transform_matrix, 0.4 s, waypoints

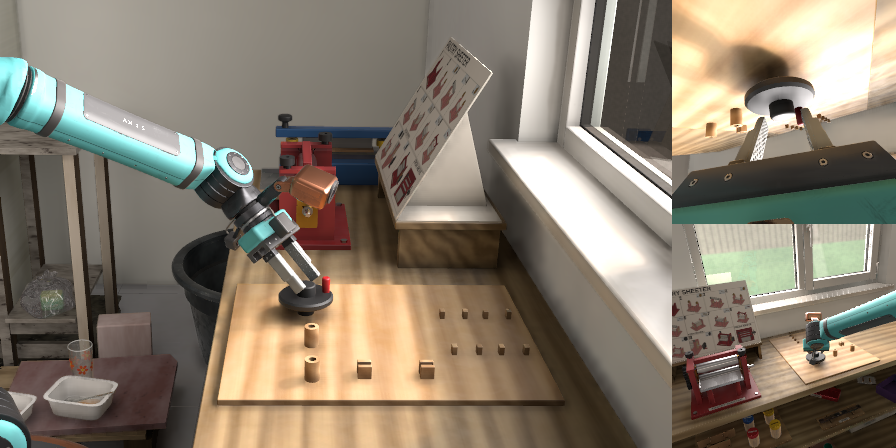R 486 341 854, 71 -4 -71, 6 100 0, 47. Base. Camera 994 -902 1459, -32 88 -35, 94 35 2
matrix: -0.704 0.060 0.707 0.486 0.043 0.998 -0.043 0.341 -0.708 0.000 -0.706 0.854; gripper: 0.047
base: 0.000 0.000 0.000

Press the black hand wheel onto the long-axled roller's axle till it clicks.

matrix: -0.705 0.060 0.707 0.487 0.043 0.998 -0.042 0.341 -0.708 0.001 -0.706 0.842
